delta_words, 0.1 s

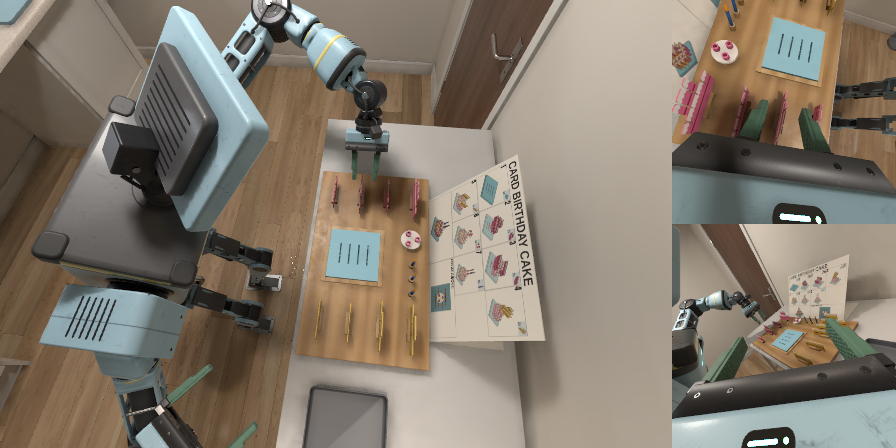R -197 599 -49, 73 7 68, 66 22 -72, 110. L 58 751 488, -6 77 -63, -100 1 10, 44. Base. Camera 898, -2 91 41, 100 3 0

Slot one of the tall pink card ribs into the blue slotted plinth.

R left 1 L right 2 down 4 near 3 tipaway 1 cw 1 B500500500
